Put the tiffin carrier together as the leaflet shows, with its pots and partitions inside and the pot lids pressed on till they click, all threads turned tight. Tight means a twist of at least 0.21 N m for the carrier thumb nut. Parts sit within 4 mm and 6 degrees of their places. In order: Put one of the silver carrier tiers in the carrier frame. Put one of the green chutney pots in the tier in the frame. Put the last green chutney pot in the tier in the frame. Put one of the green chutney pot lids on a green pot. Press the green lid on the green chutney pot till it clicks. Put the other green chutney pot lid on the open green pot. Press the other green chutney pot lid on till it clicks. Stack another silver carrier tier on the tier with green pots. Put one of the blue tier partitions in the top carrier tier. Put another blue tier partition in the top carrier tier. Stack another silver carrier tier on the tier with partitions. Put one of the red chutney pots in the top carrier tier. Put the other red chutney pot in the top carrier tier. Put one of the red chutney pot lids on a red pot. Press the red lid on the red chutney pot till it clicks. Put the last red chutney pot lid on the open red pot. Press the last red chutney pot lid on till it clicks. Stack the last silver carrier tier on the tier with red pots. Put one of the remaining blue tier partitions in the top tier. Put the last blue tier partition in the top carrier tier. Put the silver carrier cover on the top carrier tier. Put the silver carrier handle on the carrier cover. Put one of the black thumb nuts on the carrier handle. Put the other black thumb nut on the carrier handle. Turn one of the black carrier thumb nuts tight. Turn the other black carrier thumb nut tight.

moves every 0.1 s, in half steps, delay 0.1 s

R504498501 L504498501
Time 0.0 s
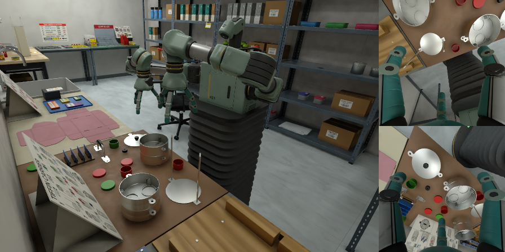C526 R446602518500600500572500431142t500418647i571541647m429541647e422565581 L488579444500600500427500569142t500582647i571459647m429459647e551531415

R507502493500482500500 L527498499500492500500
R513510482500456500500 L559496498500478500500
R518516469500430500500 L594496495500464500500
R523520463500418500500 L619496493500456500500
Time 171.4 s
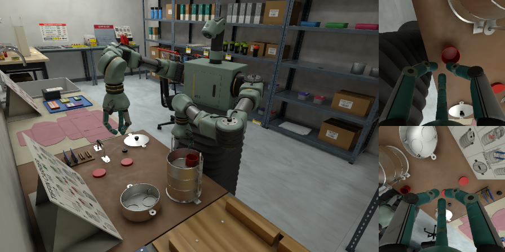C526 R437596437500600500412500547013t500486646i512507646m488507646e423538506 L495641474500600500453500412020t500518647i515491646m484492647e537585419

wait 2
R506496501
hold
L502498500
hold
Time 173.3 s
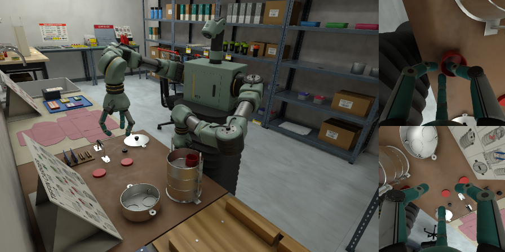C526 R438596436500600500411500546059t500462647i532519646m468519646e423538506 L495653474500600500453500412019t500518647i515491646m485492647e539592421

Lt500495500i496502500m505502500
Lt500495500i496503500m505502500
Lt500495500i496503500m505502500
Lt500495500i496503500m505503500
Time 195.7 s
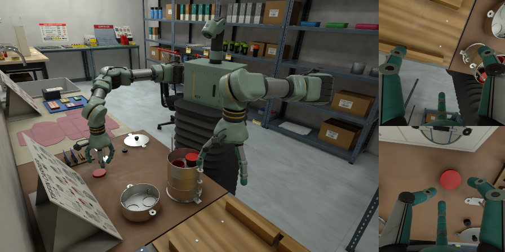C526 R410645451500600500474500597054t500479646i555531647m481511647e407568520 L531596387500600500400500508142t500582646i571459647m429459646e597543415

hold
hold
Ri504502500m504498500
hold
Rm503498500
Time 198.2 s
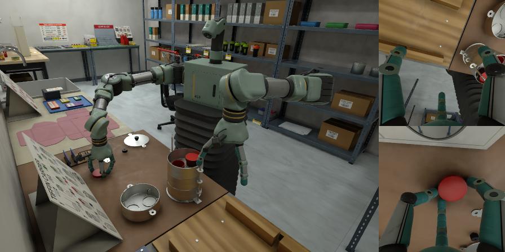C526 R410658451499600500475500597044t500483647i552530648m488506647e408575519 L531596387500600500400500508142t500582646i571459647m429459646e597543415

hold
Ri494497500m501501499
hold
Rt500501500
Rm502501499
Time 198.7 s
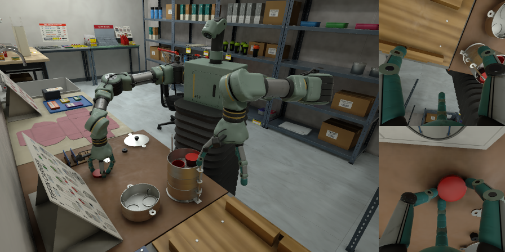C526 R410658451499600500475500597044t500483647i551529648m488507646e408575518 L531596387500600500400500508142t500582646i571459647m429459646e596543415

Rm503501499
Rm504501499
hold
R502488502
R506466501500502498500
R523440496500504498500
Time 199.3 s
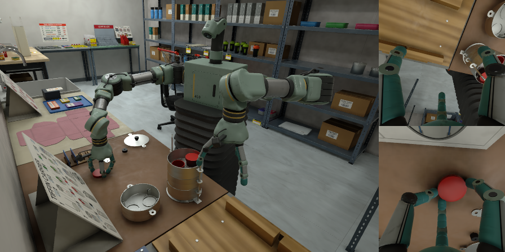C526 R411657451499600500475500597044t500483647i551529648m488507646e408575519 L531597387500600500400500508142t500582646i571459647m429459646e597543415

R549416488498508500500
R577410481498510500500
R600412475500510500500
R613422471502510500500
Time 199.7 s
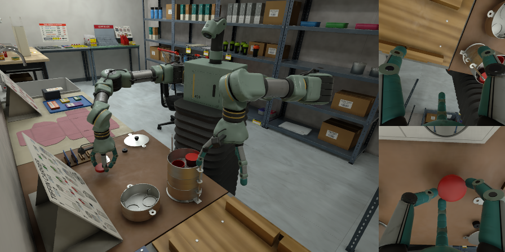C526 R418645449500600499479501598044t500483647i551529648m488507646e409567517 L531596387500600500400500508142t500582646i571459647m429459646e597543415

R622428467500510500500
R624432467500512500500e543474443
R624434467500512498500
R623434469500512498500
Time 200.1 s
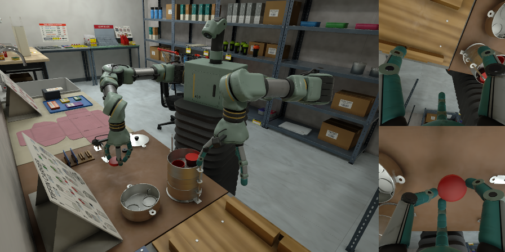C526 R438634443500600500485500599044t500483647i551529648m488507646e415561508 L531597387500600500400500508142t500582646i571459647m429459646e596543415

R623434469500510498500
R625434470500510500500
R623434469500510500500
R623434469500512500500
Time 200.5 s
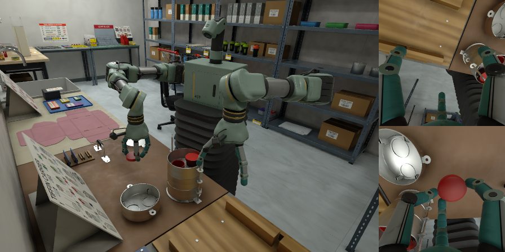C526 R458623438500600500491500600044t500483647i551529648m488507646e425555498 L531597387500600500400500508142t500582646i571459647m429459646e596543415

R621434469500512500500
R624434467500512498500
R623434469500510500500
R626440468498510500500
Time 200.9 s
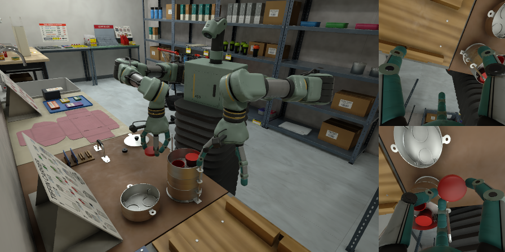C526 R478613432500600500497500600044t500483647i551529648m488507646e439549488 L531597387500600500400500508142t500582646i571459647m429459646e596543415

R628450468498510500500
R617482472498510500500
R593522478500510500500
R561544487500508500500
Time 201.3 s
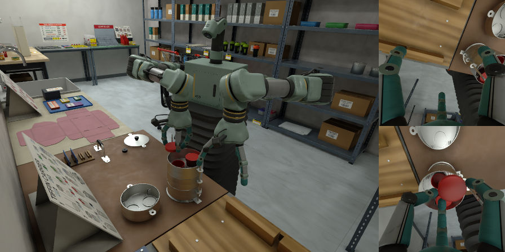C526 R498606426500600500503500600044t500483647i551529648m488507646e455547481 L532596387500600500400500508142t500582646i571459647m429459646e596543415

R529538495
R510516500
hold
hold
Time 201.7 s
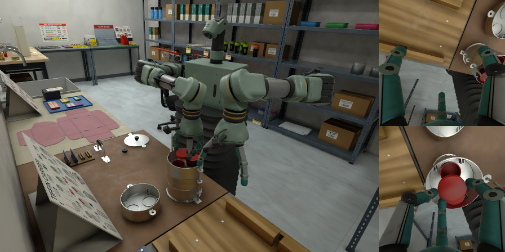C526 R504612424500600500506500600044t500483647i551529648m488507646e458550479 L531597387500600500400500508142t500582646i571459647m429459646e596543415

hold
R486502500486498508500
R472510497475498514500
R470524497475498514500
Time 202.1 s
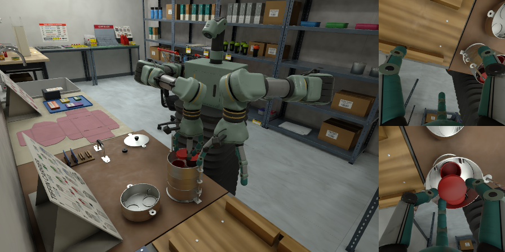C526 R503612424498600497505503600044t500483647i551529648m488507646e457550479 L532597387500600500400500508142t500582646i571459647m429459646e596543415

R480534500
R491538503
R500536502500500502500
R500524500
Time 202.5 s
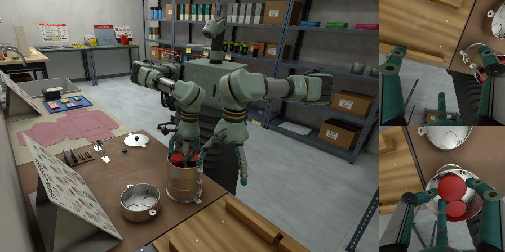C526 R500618423493599488505512599044t500483647i551529648m488507646e454553480 L531596387500600500400500508142t500582646i571459647m429459646e596543415

R498512500
R494504499505500497500
R496502499510500492500
R496504501514500488500
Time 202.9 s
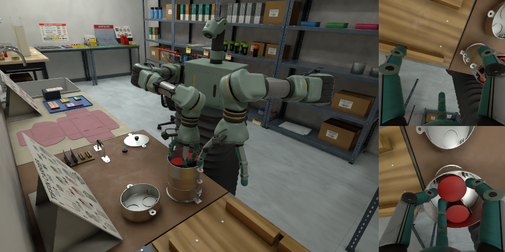C526 R499621423493599490504511599044t500483647i551529648m488507646e454554479 L532597387500600500400500508142t500582646i571459647m429459646e596543415

R500504502512500490500
R499504504509500494500
hold
hold
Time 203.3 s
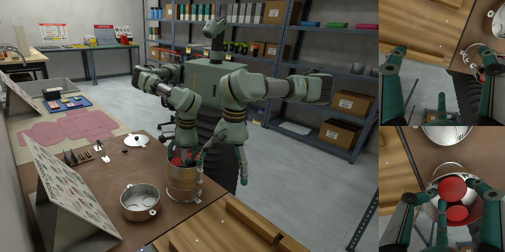C526 R499621423498600497505503600044t500483647i551529648m488507646e455556479 L531597387500600500400500508142t500582646i571459647m429459646e596543415

R499500504
hold
hold
R499480504
R499460504
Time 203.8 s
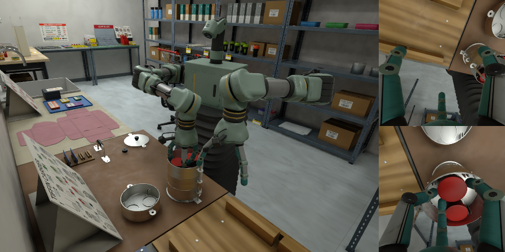C526 R499622423498600497505503600044t500483647i551529648m488507646e456556479 L531597387500600500400500508142t500582646i571459647m429459646e596543415

R499442504
R503442505
R518456513502500498500e513486498
R533476520507500497500e521496494
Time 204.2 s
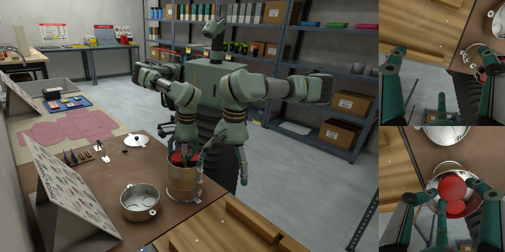C526 R500614423499600497505503600044t500483647i551529648m488507646e456550480 L531597387500600500400500508142t500582646i571459647m429459646e596543415

R533490520e520508491
Re515504495
hold
hold
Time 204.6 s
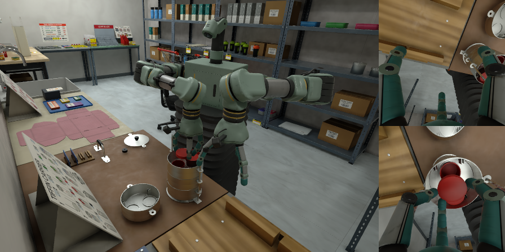C526 R504612425500600500505500600044t500483647i551529648m488507646e458551479 L532597387500600500400500508142t500582646i571459647m429459646e596543415

hold
hold
R499498504
R495498503495500503500
R490500500486500508500
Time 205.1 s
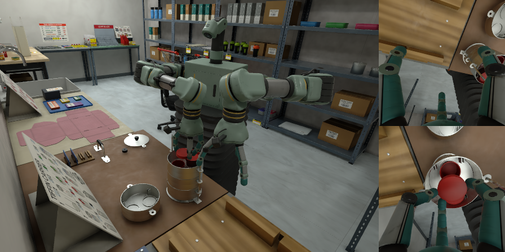C526 R504612425500600500505500600044t500483647i551529648m488507646e458551479 L531596387500600500400500508142t500582646i571459647m429459646e596543415

R484502499477500512500
R482506499475500516500
R484510499475500514500
R486512500479500513500
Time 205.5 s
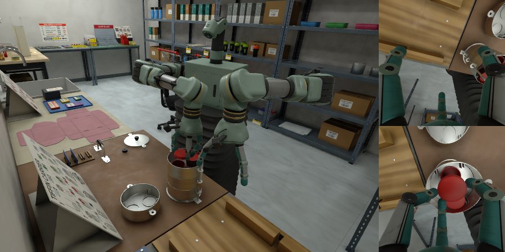C526 R502613424493599489505511599044t500483647i551529648m488507646e455550480 L531597387500600500400500508142t500582646i571459647m429459646e596543415

R490518500484500509500
R493524503
R497530504
R499530504
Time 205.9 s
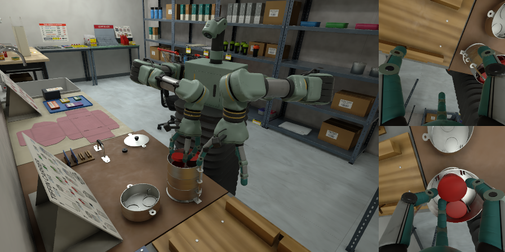C526 R500616423488597481504520598044t500483647i551529648m488507646e454551480 L531597387500600500400500508142t500582646i571459647m429459646e596543415

R498526502
R496516499
R496508499502500498500
R496502497507498493500
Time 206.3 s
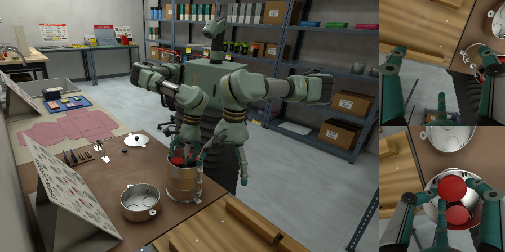C526 R500621423488597481504520598044t500483647i551529648m488507646e453554480 L531597387500600500400500508142t500582646i571459647m429459646e596543415

R498504500512498490500
R498504502514500488500
R499504504512500492500
R499502504507500495500
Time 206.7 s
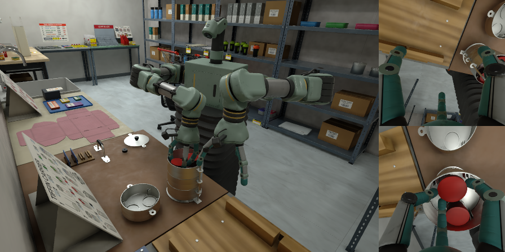C526 R499622423493599487504513599044t500483647i551529648m488507646e453556480 L531597387500600500400500508142t500582646i571459647m429459646e596543415

hold
hold
hold
R499496504
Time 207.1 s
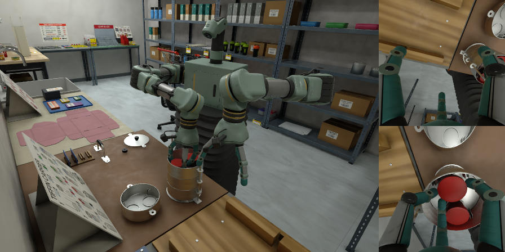C526 R499622423494599489504511599044t500483647i551529648m488507646e454556480 L531597387500600500400500508142t500582646i571459647m429459646e596543415

hold
R497496504
R497496504
hold
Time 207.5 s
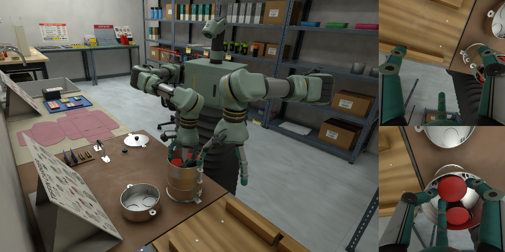C526 R499622423494599489504511599044t500483647i551529648m488507646e453556480 L531597387500600500400500508142t500582646i571459647m429459646e596543415

hold
Rt500495500i504502500m497502500
Rt500496499i505503500
Ri506504499
Rt500499500i507504499m497502500
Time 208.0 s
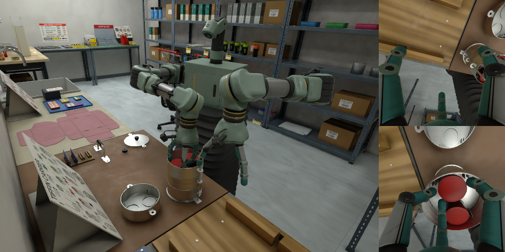C526 R499622423494599489504511599051t500479646i554531648m486509646e453556480 L531597387500600500400500508142t500582646i571459647m429459646e596543415

Ri505503499
Ri503501499
Ri501500499
Ri500498499
Ri498497500
Ri498496501
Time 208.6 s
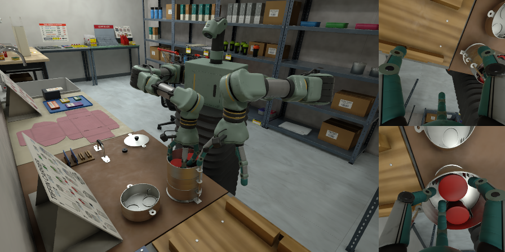C526 R499622423494599489504511599053t500479647i555531647m484510646e453556480 L531597387500600500400500508142t500582646i571459647m429459646e596543415

hold
Ri499500501
Ri500502500m499500500
Ri501502499
Ri502504499
R499492504i501502499
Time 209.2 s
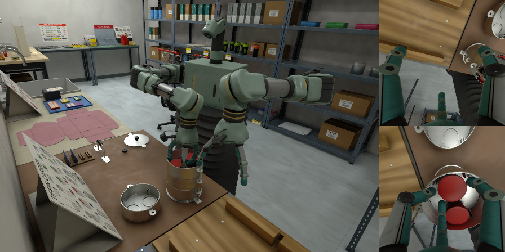C526 R499622423494599489504511599053t500479647i554530648m483510646e453556480 L531597387500600500400500508142t500582646i571459647m429459646e596543415

R499472504
R499448504
R497438506m499500500
R490446508504500499500
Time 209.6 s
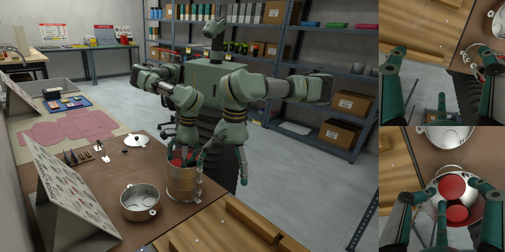C526 R499618423494599489504511599054t500479647i554532647m483510646e454552480 L531597387500600500400500508142t500582646i571459647m429459646e596543415

R471466517511500494500
R453486524518500489500
R451504524518500489500
R464520518514500492500
